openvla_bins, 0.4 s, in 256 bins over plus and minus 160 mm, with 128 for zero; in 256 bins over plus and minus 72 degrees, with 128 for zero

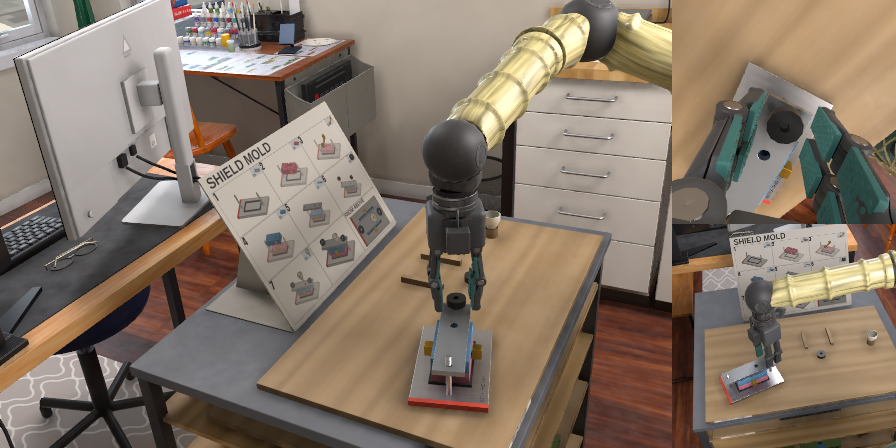R 182 104 1061, 9 89 45, 99 -6 -8, 42. Camera 698, -9 -89 -46

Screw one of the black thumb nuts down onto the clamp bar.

128 127 129 121 58 92 95
